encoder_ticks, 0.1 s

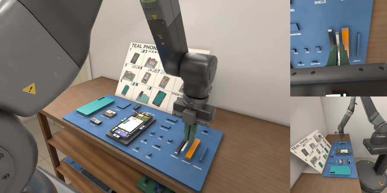R joints 11 47 100 0 33 -5, 476 -152 45, 0 0 -100, -10 -100 0, 5. Torso joints 487. Camera 44 -223 384, 80 43 -43, 48 -88 1
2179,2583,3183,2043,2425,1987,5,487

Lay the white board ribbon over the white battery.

2103,2565,3211,2047,2416,2059,0,487
